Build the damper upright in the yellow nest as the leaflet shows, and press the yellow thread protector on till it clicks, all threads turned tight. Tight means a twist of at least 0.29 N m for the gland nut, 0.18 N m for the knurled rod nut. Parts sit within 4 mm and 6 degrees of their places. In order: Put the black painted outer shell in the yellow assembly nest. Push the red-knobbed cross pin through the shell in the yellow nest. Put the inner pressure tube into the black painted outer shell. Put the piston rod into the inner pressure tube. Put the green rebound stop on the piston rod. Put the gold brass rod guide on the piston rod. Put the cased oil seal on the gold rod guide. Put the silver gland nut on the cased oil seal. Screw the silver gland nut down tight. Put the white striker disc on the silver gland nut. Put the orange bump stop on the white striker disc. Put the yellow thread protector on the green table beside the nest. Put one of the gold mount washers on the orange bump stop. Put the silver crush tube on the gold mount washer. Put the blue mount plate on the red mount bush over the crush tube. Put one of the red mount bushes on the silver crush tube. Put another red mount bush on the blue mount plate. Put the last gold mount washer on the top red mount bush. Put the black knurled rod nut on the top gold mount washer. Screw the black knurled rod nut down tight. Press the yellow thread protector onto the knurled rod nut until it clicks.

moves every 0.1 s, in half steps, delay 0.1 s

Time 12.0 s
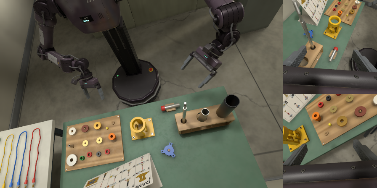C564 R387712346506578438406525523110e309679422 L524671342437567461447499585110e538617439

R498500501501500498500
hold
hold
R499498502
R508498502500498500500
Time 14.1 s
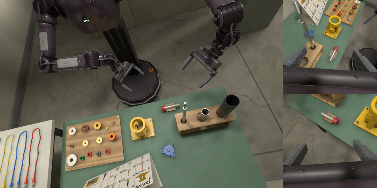C564 R454708365555579474440516421110e339659379 L524671341437567461447499585110e538617440

R496526515487456530500e555418462
R480526503489462532500e548422470
R470524489489466532500e548424478
R465520477487472530500e542428485
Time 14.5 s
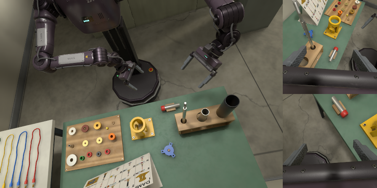C564 R455714368543589484469498405110e350642371 L524671341437567461447499585110e538617440

R461512470488478528500e538430490
R459506468490484526500e535442495
R461502468491488523500e531456501
R468500472493490519500e523462498
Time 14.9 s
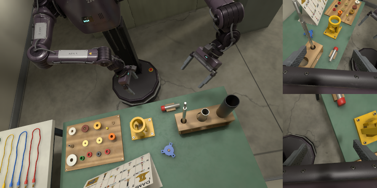C564 R447717361526595482489485402110e358627368 L524671341437567461447499585110e538618440

R475498478494494513500e520470502
R484496485495496509500e516482501
R490498493e510492501
hold
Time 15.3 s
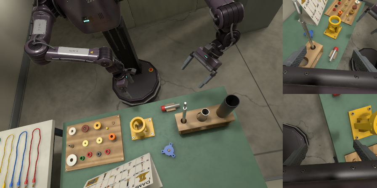C564 R442717356518596480496480402110e362620368 L524671341437567462447499585110e538617440

hold
R499496502
hold
hold
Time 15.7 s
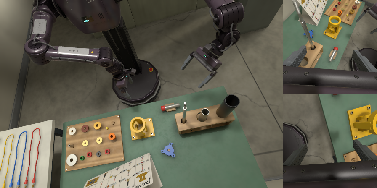C564 R441717356516596479496479402110e362619368 L524671341437567461447499585110e538617440

hold
R497498503
R496498505
hold
hold
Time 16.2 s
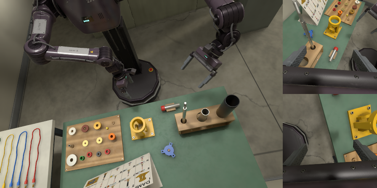C564 R441717356516596479496479402110e362619368 L524671341437567461447499585110e538617440

R498498501
hold
B506502506
B517507516
B528511527
B535514534
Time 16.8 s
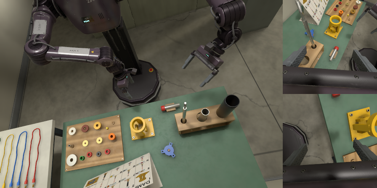C564 R442716356517596479498479402110e365619364 L526670342437567460446500584110e540617439

B538516537
B538516536
L495492509498500499500 B533514532
B525510525
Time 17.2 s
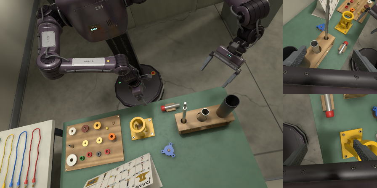C564 R465717342519596482509480403110e384620345 L549672338442567454437499578110e550617438

B514506514
hold
hold
L493496504
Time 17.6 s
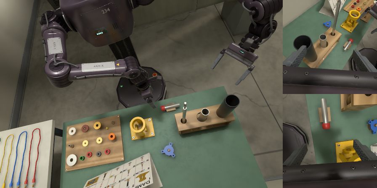C564 R474717339520596482514479403110e393619337 L559671339445567451433500574110e555618440

hold
hold
hold
hold
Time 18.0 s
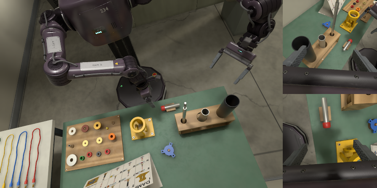C564 R473717339520596482514479403110e393619337 L558671340445567451433500574110e554618439

hold
hold
hold
R507520498500500500460 L508510488500500500474
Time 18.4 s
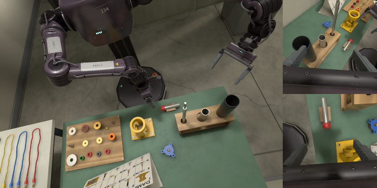C564 R474717339520596482514479403110e393619337 L558671340445567451433500574110e554618439

R516544496500500500460 L520524473
R525566493500500500460 L531538457
R530580490 L538546446
R532584490499498498460 L539548445499498498500
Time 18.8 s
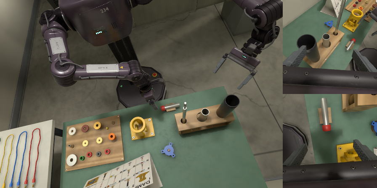C564 R477726338519597482514480403108e398625339 L562676334444567451433499575110e554617430

R529580492499498498460 L536544448
R522560496499500498473e532556528 L527534462
R515540498e517548521 L518520474
R504520499500500500500e511528513 L507508490
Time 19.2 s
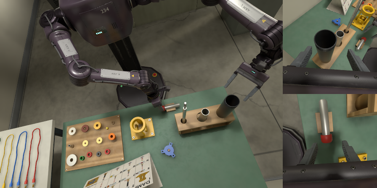C564 R483742336520596482515479403058e406637345 L570685323445567451433500574084e549619409

hold
hold
hold
hold
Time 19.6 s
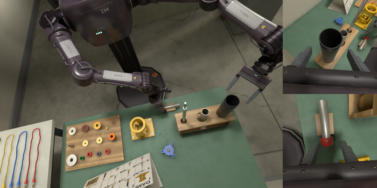C564 R485746336520596483515479403052e406640346 L572687321445567450433500574084e548620405

hold
L493498504
R498500499 L491498504
hold
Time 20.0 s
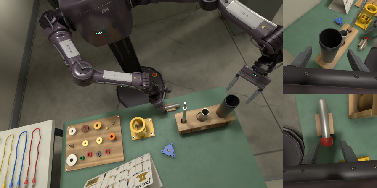C564 R485746336520596482515479403052e406640346 L572687321445567450433500574084e548620406

R497498503
hold
hold
R498516501 L485510494500500500492
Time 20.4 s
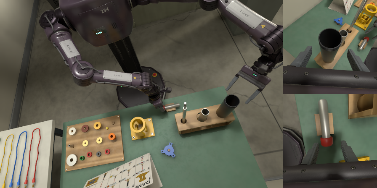C564 R485746336520596482515479403052e406640346 L572687321445567450433500574084e548620406

R498534501 L473524484
R497538503 L467532478
R498534501e505534518 L469532477500498500500
R498528501e501536517 L471528479
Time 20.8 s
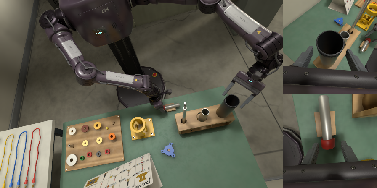C564 R485753336520596483515480403052e408644348 L567693316445567450433500574076e548623405

R495522503 L473522484
R497510503 L478516490
L483512493
R498498501 L490506497
